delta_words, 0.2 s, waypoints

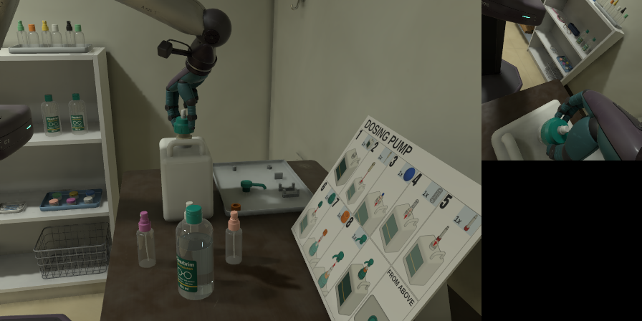R -135 257 974, 4 100 -6, -66 7 75, 40, tips 15 10 124, 24 65 125, 6 64 125, -10 43 56, -22 42 51. Base. Camera 475, 0 34 94, 100 -1 0

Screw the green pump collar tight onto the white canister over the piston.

R down 7 tipaway 0 close 15t502524497i498488496m500491496r500500500l501499500
